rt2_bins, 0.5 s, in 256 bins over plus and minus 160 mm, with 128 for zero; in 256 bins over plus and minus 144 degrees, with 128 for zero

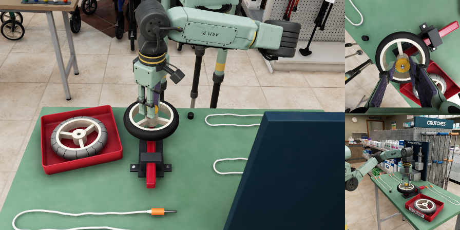R 567 -296 123, 0 0 -100, 70 -71 0, 33. Camera 1174 -445 670, -69 24 -68, 28 96 6

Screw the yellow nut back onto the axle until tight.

0 128 128 128 128 128 75 194
